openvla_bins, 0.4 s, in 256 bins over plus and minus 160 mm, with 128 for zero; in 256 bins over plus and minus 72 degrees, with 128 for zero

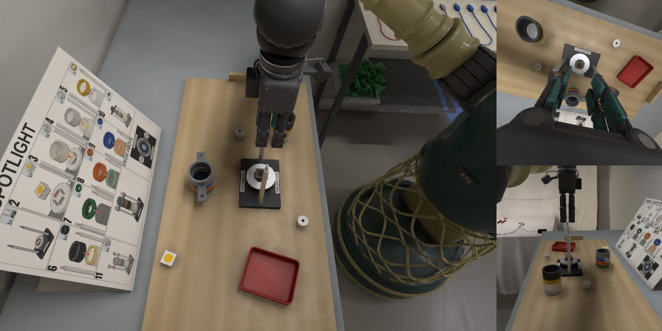R 41 -68 544, -4 52 85, -4 85 -52, 38. Camera 655, 5 -52 -85

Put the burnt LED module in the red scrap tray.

127 132 129 128 127 127 86
